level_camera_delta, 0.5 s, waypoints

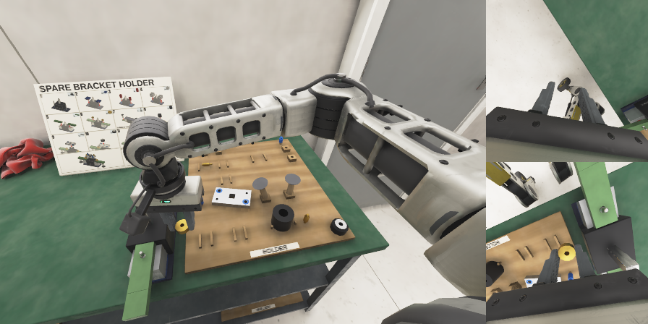R -131 360 221, 0 100 -1, -100 0 -4, 29. L -500 281 -4, 0 100 0, 61 0 79, 44. Base. Head -20 40. Camera 1260, 0 65 76, 100 0 0

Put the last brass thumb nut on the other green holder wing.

R452472465500398501471 L500500499 B500500500
